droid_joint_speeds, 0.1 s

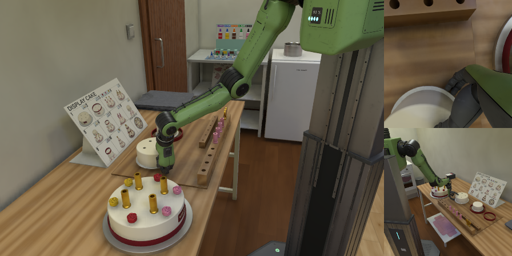R joints 13 18 57 -69 -93, 416 -431 54, 0 -82 -58, 3 57 -82, 68, tips 15 5 124, 24 88 125, 6 87 126, -10 40 66. Torso joints 930. Base. Camera 826 485 676, -47 -77 -44, -85 53 -3

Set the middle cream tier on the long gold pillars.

[0.03, 0.00, -0.06, 0.03, -0.01, 0.31, 0.000, 0.000, 0.000, 0.000, 0.000, 0.000, 0.000, 0.000, 0.000, 0.000, 0.000, 0.000, 0.000, 0.000, 0.000, 0.00]
